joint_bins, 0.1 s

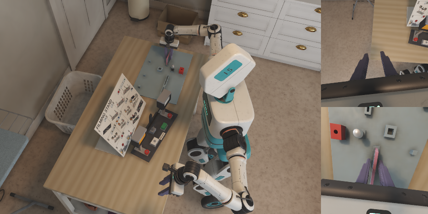R joints 81 104 -95 84 -86 76 -87, 264 -666 57, 0 0 -100, 92 -39 0, 25. L joints 136 80 -95 102 -79 102 13, 430 428 380, 43 -8 -90, -20 -98 -1, 39. Torso joints 335. Base. Camera 507 923 1780, -7 -56 -83, -100 10 2

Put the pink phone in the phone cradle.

128 128 128 128 128 128 128 4 128 128 128 128 128 128 128 77 128 128 128 128
